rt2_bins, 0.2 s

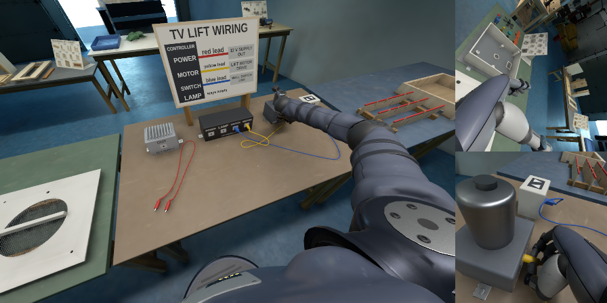R 650 -558 34, 44 -2 -90, -4 -100 0, 0, tips 15 37 105, 18 57 108, 6 45 63, -10 43 56, -22 42 51. L 448 469 482, 99 10 -10, 13 -91 40, 96, tips 15 12 123, 21 -106 124, 4 -106 125, -13 -107 122, -28 -104 102. Base. Head -22 49. Camera 119 -31 563, 61 -24 -76, -37 -93 0

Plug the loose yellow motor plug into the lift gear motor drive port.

0 121 124 127 128 128 128 255 128 128 128 128 128 128 128 128 128 128 128 128 128 128 128 128 128 128 128 128 128 0 128 128 128 128 128 128 128 128 128 128 128 128 128 128 128 128 128 129 128 128
